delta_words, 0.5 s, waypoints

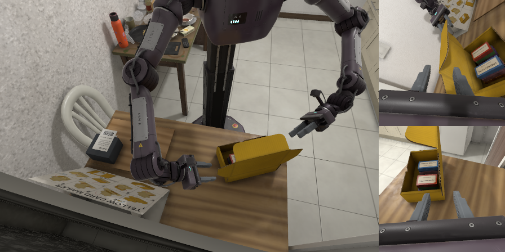R 44 726 271, 80 57 19, 23 0 -97, 43. L 371 665 391, -83 22 -52, -12 83 54, 42. Base. Camera 906, -4 83 55, 100 5 0

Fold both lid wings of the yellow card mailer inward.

R left 1 down 1 tipaway 0 L right 60 down 20 near 10 tipaway 35 ccw 4 tipleft 3 B500500500
